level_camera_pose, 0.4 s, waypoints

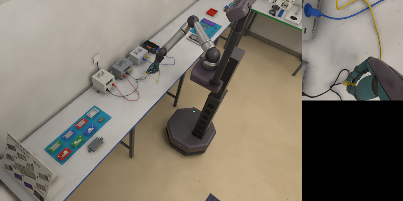R 89 1538 1503, -73 50 -46, 40 86 30, 3, tips 14 37 124, 22 53 125, 6 56 125, -10 43 56, -22 41 51. Base. Camera 1612, 6 79 61, 100 -8 0
R522884626427550454540586530003t500500500i500500500m500500500r500500500l500500500 B500500500

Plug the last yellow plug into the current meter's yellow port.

R509889625422520441522598504000t504519493i498488494m500494497l501499501 B500499500
